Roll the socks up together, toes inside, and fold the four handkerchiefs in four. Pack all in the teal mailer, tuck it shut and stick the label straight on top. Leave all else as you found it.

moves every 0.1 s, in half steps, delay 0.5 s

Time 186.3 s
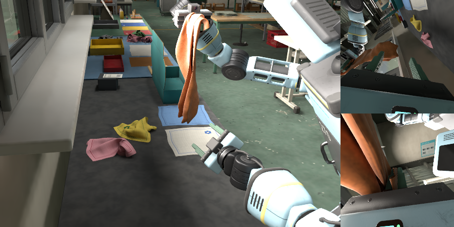C523 R528543510527509404596500527004e566591581 L528619484459500591437572471070e588617367

L501500502498500506500
L503498503494502515500
L505496506489502524500
L504496507484502535500
L506496508479504544500
L507494510474506555500
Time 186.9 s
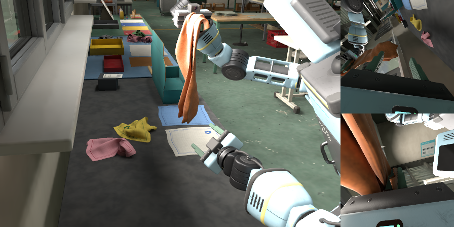C523 R528543510527509404596500527004e566591581 L527619484459500591435570471070e588617367

L509494511471506564500
L509494511467506572500
L509494511464508579500
L511492514462510587500
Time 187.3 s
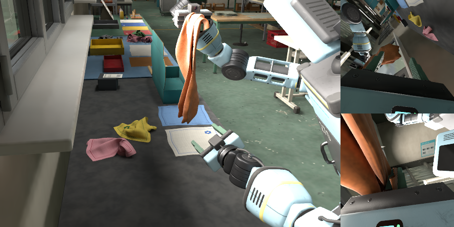C523 R528543510527509404596500527004e566591581 L529618485461501592419548465070e587615367

L511494512460510593500
L511494512459510596500
L512496510458512600500
L512494510458514602500
